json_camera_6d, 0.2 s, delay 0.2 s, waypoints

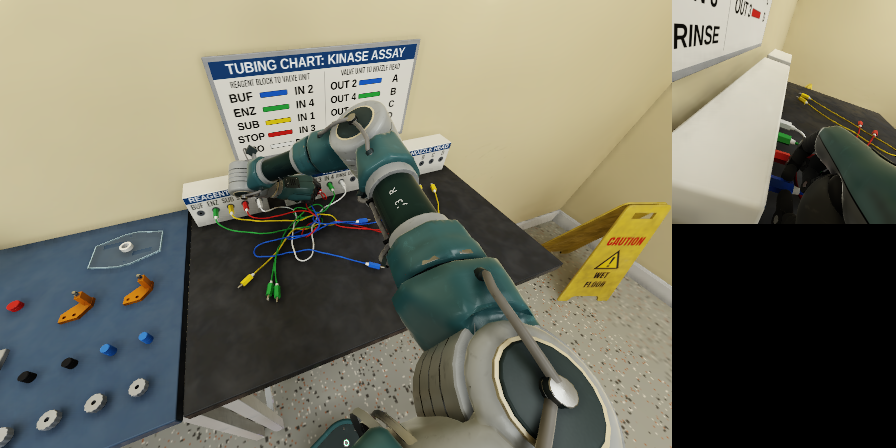R -84 -82 755, 18 34 92, 95 -32 -6, 1, tips 15 36 106, 19 58 108, 6 45 63, -10 43 55, -22 42 50. Base. Head -41 46. Camera 528, 0 -69 -72
{"arm": {"position": [-0.084, -0.082, 0.755], "rotation": [-0.270, -0.884, 0.381, 0.947, -0.315, -0.062], "gripper": 0.001, "thumb": [0.015, 0.036, 0.106], "index": [0.019, 0.058, 0.108], "middle": [0.006, 0.045, 0.063], "ring": [-0.010, 0.043, 0.055], "little": [-0.022, 0.042, 0.050]}, "base": [0.000, 0.000, 0.000], "head": [-0.707, 0.804]}

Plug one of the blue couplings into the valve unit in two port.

{"arm": {"position": [-0.091, -0.092, 0.764], "rotation": [-0.225, -0.892, 0.392, 0.955, -0.282, -0.094], "gripper": 0.000, "thumb": [0.020, 0.056, 0.092], "index": [0.022, 0.038, 0.094], "middle": [0.006, 0.045, 0.063], "ring": [-0.010, 0.043, 0.055], "little": [-0.022, 0.043, 0.050]}, "base": [0.000, 0.000, -0.001], "head": [-0.707, 0.804]}
